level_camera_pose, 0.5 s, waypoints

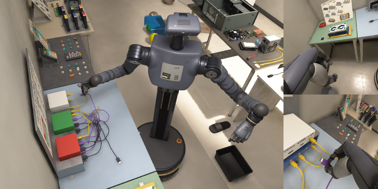R -344 1273 1154, -18 98 -13, -57 0 82, 4, tips 16 32 124, 16 58 126, 7 45 62, -10 43 56, -22 42 51. L 566 1130 730, -16 98 12, 61 0 79, 16, tips 15 -25 124, 15 -70 125, 6 -43 74, -10 -40 66, -21 -39 60. Base. Camera 1423, 4 74 67, 100 -5 0
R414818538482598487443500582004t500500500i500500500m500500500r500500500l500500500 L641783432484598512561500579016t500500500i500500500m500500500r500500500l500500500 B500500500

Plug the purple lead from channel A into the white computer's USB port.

R410820538480598490453499588000t501517494i502484494l501499501 L642783432484598512561500579017
